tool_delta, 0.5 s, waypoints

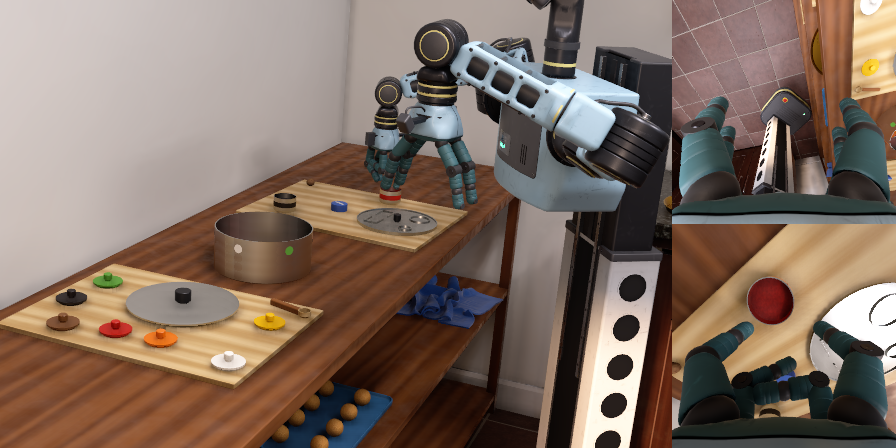R 157 682 2505, 0 100 -1, 49 0 -87, 61, tips 19 -39 131, 19 38 131, -19 -19 83, -19 6 118. L 169 429 1545, 1 100 0, -78 0 63, 112, tips 19 66 131, 19 -66 131, -19 -66 131, -19 66 131. Base. Camera 1536, 2 30 95, 100 -6 0

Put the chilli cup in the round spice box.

R520486502501501498499t500500500i500500500m500498502r500504498 L500500500500500500500 B500499500
